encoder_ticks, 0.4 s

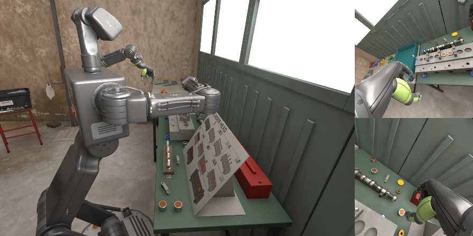R joints 89 17 -90 87 49 -89 98, 587 -46 1010, 8 6 -100, 90 -44 4, 34, tips 15 13 124, 15 80 125, 6 44 74, -10 40 66, -21 39 60. L joints 102 82 -75 126 81 -84 44, 410 328 1140, 1 0 -100, -100 -1 -1, 25, tips 15 -19 124, 15 -75 125, 6 -44 74, -10 -40 66, -21 -39 60. Torso joints 448. Base. Camera -104 -747 1403, 53 75 -40, 82 -57 3
3060,2245,1027,3035,2609,1031,3158,34,15,13,124,15,80,125,6,44,74,-10,40,66,-21,39,60,3211,2976,1196,3476,2970,1094,2552,25,15,-19,124,15,-75,125,6,-44,74,-10,-40,66,-21,-39,60,448,0,0,2048

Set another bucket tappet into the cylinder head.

2970,2235,965,2983,2538,1068,3193,34,15,12,124,15,81,125,6,44,74,-10,40,66,-21,39,60,3210,2977,1196,3477,2969,1095,2552,25,15,-18,124,15,-74,125,6,-44,74,-10,-40,65,-21,-39,60,449,0,0,2048
